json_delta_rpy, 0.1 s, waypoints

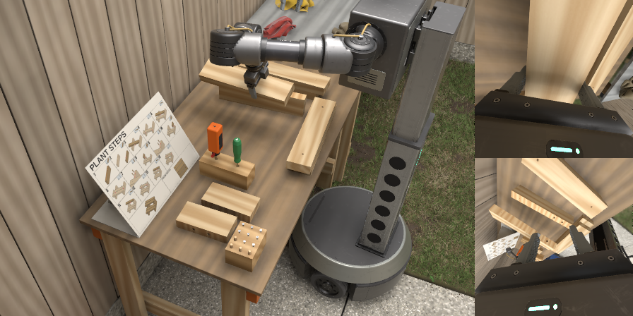R 475 -181 372, 0 37 -93, -63 -72 -28, 60. L 454 111 186, -1 -33 -94, 2 -94 33, 89. Base. Camera -243 1530 1338, 35 -62 -70, -87 -49 0

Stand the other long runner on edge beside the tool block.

{"right": {"position": {"x": 17.7, "y": 45.0, "z": 22.3}, "rotation": {"roll": 9.0, "pitch": -8.7, "yaw": 13.9}}, "left": {"position": {"x": 5.8, "y": -39.2, "z": 66.9}, "rotation": {"roll": -10.9, "pitch": -0.9, "yaw": 0.1}, "grip": 0.66}, "base": {"forward": 0.0, "left": 0.0, "turn_left": 0.1}}
